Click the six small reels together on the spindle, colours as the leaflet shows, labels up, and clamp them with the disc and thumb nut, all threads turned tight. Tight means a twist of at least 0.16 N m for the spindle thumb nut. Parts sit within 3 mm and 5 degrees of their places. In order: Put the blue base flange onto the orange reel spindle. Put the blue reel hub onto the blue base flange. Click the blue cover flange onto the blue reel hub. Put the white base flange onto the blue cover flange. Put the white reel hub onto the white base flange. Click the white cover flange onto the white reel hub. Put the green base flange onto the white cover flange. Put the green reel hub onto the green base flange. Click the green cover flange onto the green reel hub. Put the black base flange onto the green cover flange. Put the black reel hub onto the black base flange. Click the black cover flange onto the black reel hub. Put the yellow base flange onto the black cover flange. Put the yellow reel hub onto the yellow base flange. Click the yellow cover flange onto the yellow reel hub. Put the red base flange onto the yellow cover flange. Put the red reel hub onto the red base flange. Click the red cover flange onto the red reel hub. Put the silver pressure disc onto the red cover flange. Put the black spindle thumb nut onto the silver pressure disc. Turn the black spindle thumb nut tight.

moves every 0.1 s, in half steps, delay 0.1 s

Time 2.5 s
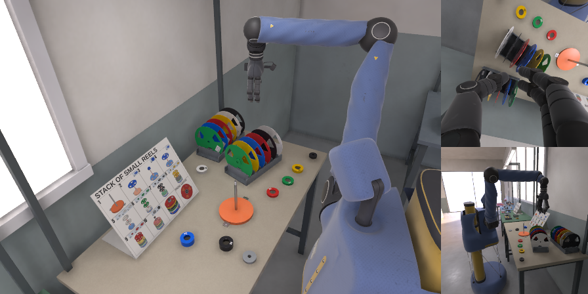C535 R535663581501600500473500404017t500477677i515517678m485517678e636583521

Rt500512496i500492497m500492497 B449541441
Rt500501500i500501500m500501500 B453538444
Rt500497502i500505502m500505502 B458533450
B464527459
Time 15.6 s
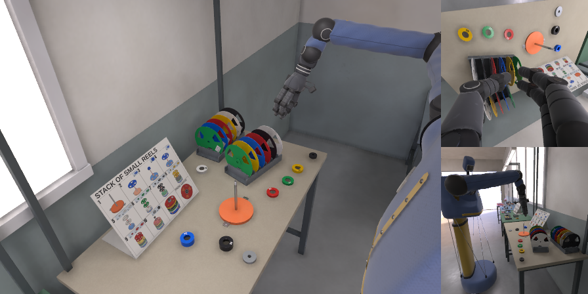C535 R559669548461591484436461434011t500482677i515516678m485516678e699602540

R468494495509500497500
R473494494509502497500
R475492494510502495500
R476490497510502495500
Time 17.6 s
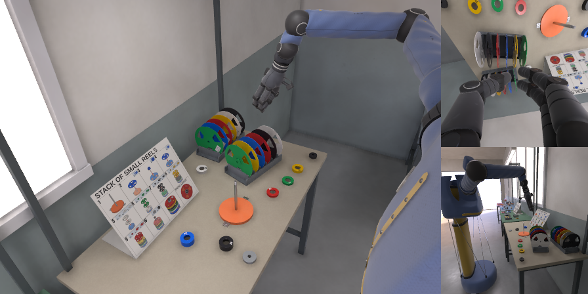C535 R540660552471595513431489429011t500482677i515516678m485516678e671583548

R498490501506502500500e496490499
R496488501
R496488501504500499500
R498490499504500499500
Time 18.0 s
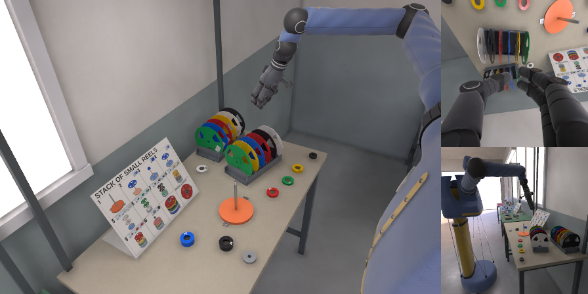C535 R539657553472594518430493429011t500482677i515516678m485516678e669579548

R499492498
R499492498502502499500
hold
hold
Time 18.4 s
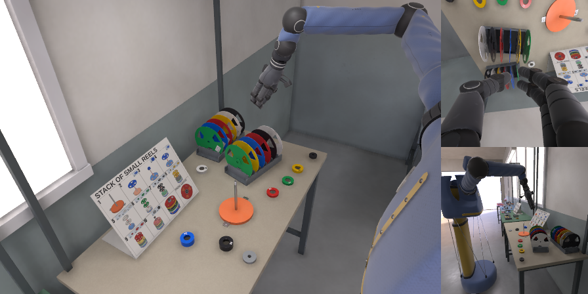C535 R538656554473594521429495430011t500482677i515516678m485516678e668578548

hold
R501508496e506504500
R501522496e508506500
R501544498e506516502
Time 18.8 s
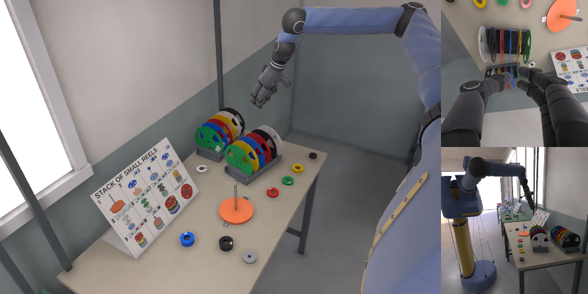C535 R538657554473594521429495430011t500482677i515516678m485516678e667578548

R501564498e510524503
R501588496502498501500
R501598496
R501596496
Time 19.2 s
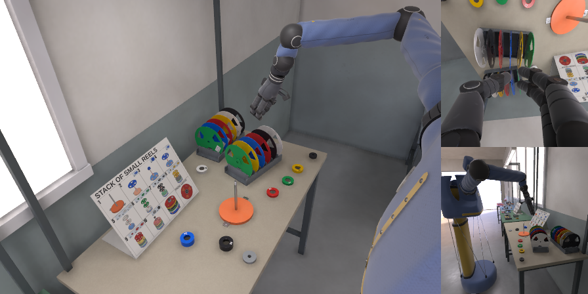C535 R538673554473594521430496429011t500482677i515516678m485516678e667581549

R501580496
R501558496e504518501
R501538496
R501516496
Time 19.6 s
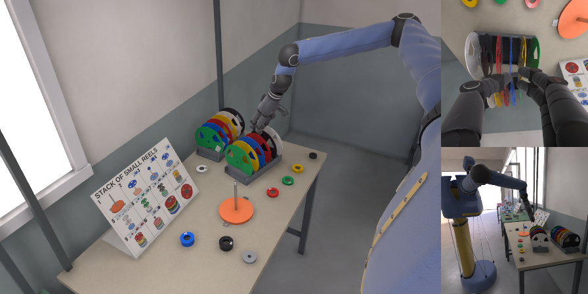C535 R538690554473594521430496429011t500482677i515516678m485516678e666587550

hold
hold
hold
hold
R499512502
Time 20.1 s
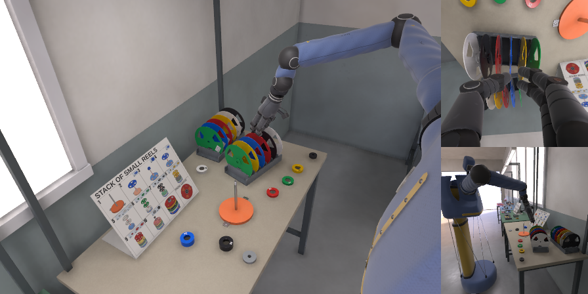C535 R538691554473594521430495429011t500482677i515516678m485516678e666588550

R496528505
R495548511
R493558515
R493556515
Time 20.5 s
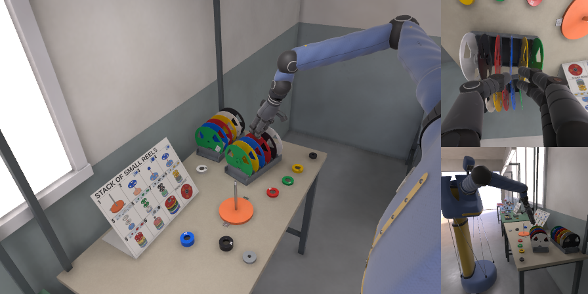C535 R537697556473594521430495429011t500482677i515516678m485516678e665590550

R495544511
R493534508e491506502
R494528505
R493522504
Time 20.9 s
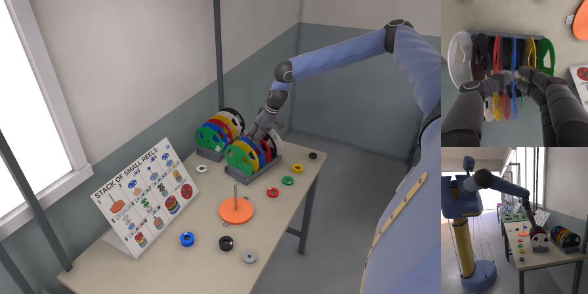C535 R536708559473594521430495429011t500482677i515516678m485516678e662593551

R495520503
R498512501
hold
hold
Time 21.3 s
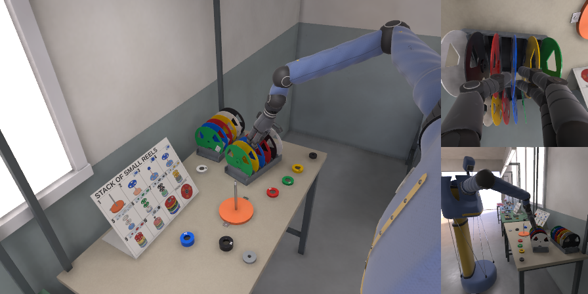C535 R535713560473594521430495429011t500482677i515516678m485516678e660594551

hold
hold
R499498498t500505500i500496500m500496500
R499500498i500495500m500495500
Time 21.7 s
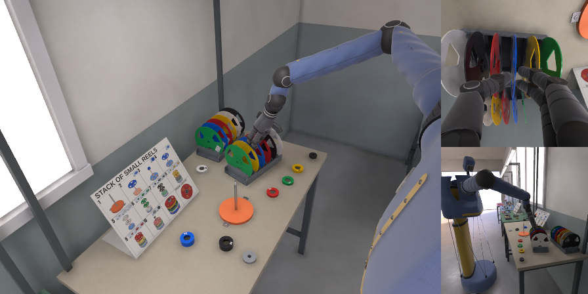C535 R535713560473594521430495429011t500482677i515516678m485516678e660594551

Rt500505500i500495500m500495500
Rt500505500i500495500m500495500
Rt500505500i500495500m500495500
Rt500506497i500496498m500496498
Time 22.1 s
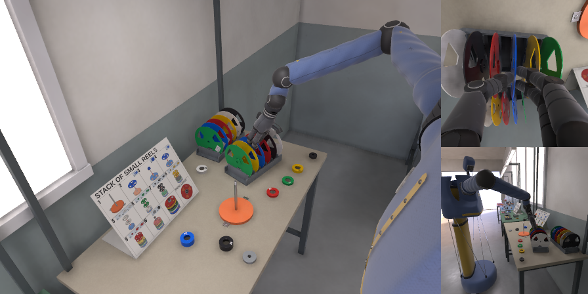C535 R535713561473594521430495429000t500488677i515511678m485511679e659594551

Rt500516491i500488494m500488494
R501494496t500526484i500480489m500480489
R504478495t500527484i500479489m500478489
R506456493t500527484i500478489m500478489
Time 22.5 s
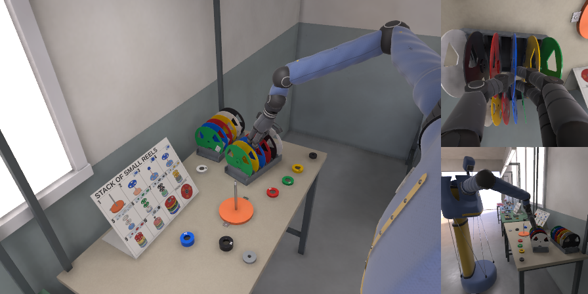C535 R535713560473594521430495429000t500490676i515509677m485509677e660594551

R510430488
R513410485
R516390480e527472493
R519378479e529466492
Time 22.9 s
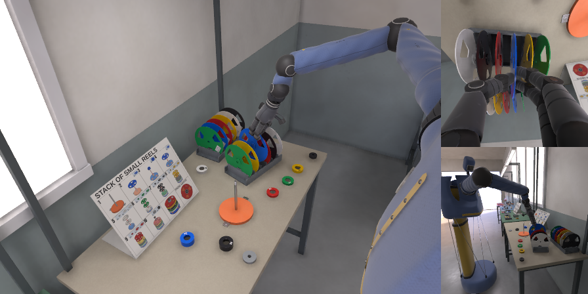C535 R537698558472594521430495429000t500491676i515509677m485509677e664591550

R517380478e523468492
R515390477500500500500e523476492
R515410471494500507500
R514434460485502514500
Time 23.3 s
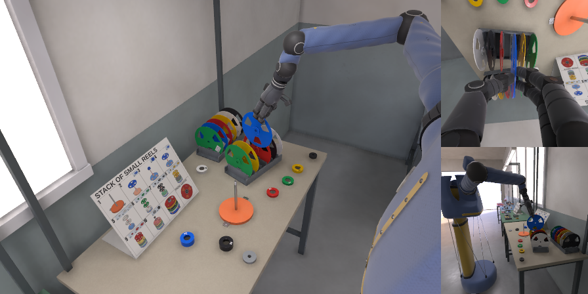C535 R540674554471593521430494429000t500491676i515509677m485509677e671585549

R512460445475504528500
R506480431467504540500
R500506425461502547500
R489528424455502551500
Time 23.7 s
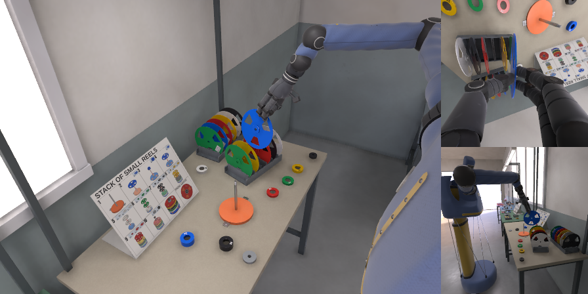C535 R541667542451587505432466435000t500491676i515509677m485509677e688591544

R483544426455500551500
R480550427457500552500
R481550432460502551500
R483548437461502547500
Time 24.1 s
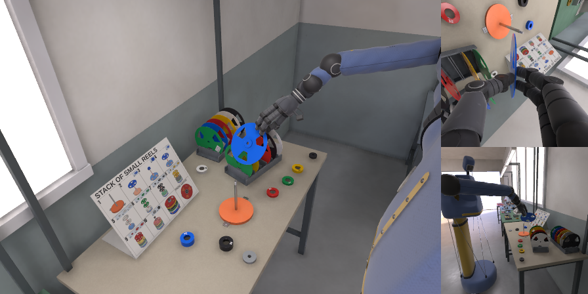C535 R536677526425564483450428452000t500491676i515509677m485509677e707602536

R486548442464502544500
R486548443467502542500
R487548446467502540500
R486548448470502537500e428516537
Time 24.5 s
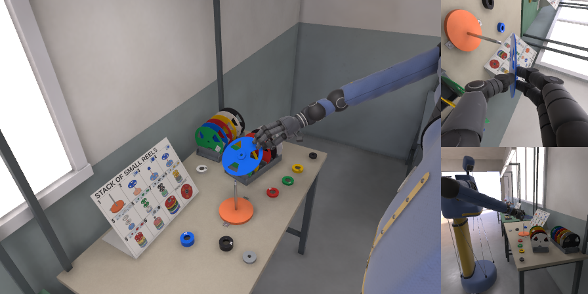C535 R532686514410534472473407473000t500491675i515509677m485509677e709605535

R488548450473502534500e408520543
R487546454476502532500e386532545
R488550455476502530500e374546544
R489554459477502527500e371564534
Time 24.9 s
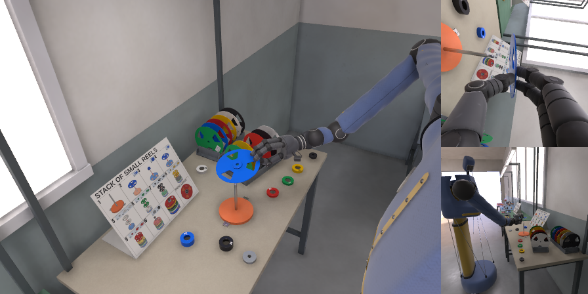C535 R529695505405507469495400492000t500491675i515509677m485509677e691609543

R493558467484502520500
R498554479490500512500e438568506
R501540490e473550498
R504518495e490526497
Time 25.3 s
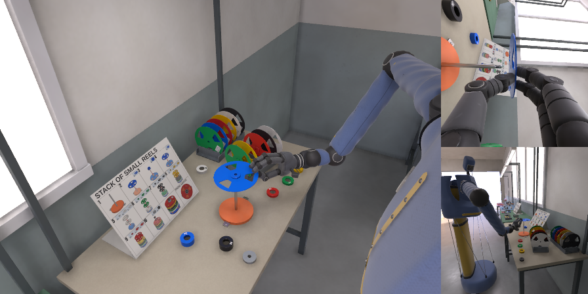C535 R528706500405494469506400502000t500491675i515509677m485509677e672621548

R501502496e496510499
R499498498502502501500
hold
hold
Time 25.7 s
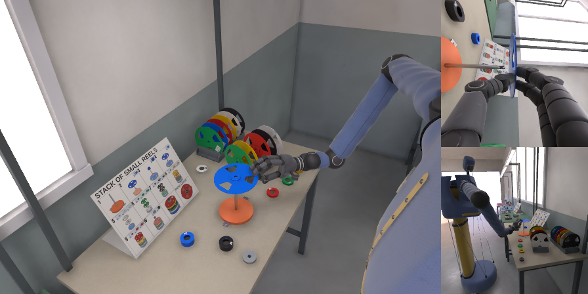C535 R528708500405493469507400502000t500491675i515509677m485509677e670624548

hold
R503498497
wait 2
R503498497
hold
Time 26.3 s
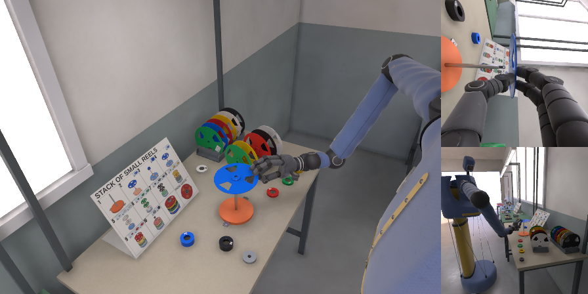C535 R528708500405493470507400502000t500491675i515509677m485509677e671624548

hold
hold
R498508499e501516496
R495520503t500526485m500477488e500530494
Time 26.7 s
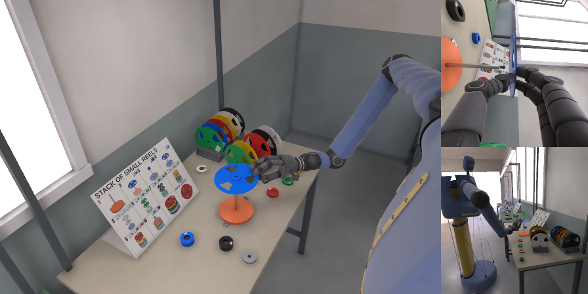C535 R528708500405493469507400502000t500491675i515509677m485509677e671624548

R498524501e497528495
R498520499e499524496
R501516498e499520496
R501514496e502522494
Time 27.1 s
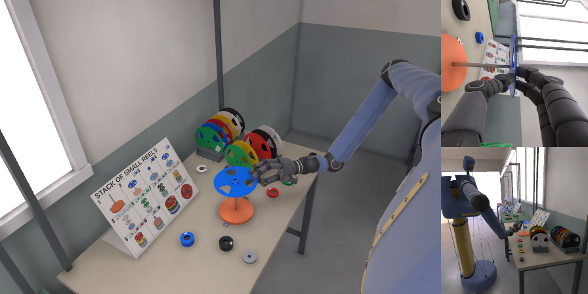C535 R527714500405493469507400502000t500491675i515509677m485509677e671629547

R501508496
hold
hold
hold
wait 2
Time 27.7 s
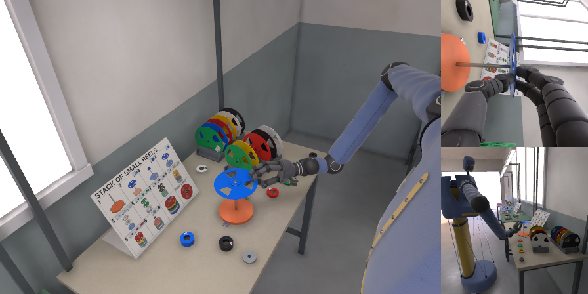C535 R527715500405493469507400502000t500491675i515509677m485509677e671631546

hold
R499496498
hold
R499496498
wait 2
R501498496t500513494i500489495m500488495
R501500496t500501500i500499500m500499500e505508497
